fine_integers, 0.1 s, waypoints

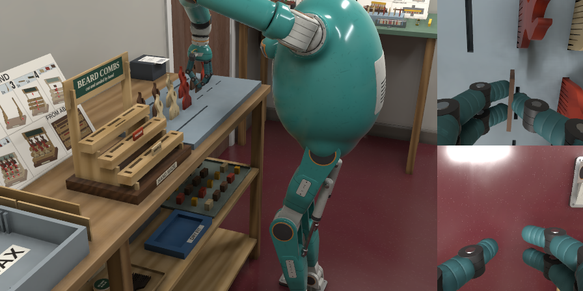R 15 -390 491, 1 -2 -100, 0 100 -2, 21, tips 0 -20 146, 12 18 146, -12 18 146. L 408 93 951, 6 1 -100, 100 -1 6, 0, tips 0 8 145, 12 -7 147, -12 -7 146. Base. Camera -377 1788 1586, 35 -83 -43, -92 -38 -1
1547,-39000,49073,0,31284,-241,2097,0,-1962,14568,1151,1845,14647,-1152,1845,14647,40787,9273,95113,22030,21890,666,0,0,825,14472,1152,-673,14678,-1152,-701,14605,0,0,0

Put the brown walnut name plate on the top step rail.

1515,-38961,49074,2,31371,-259,2123,0,-1959,14573,1152,1827,14642,-1152,1827,14642,39768,11492,96772,22109,21958,445,46,0,-1242,13336,1152,1171,13735,-1152,858,13858,-15,-35,-7
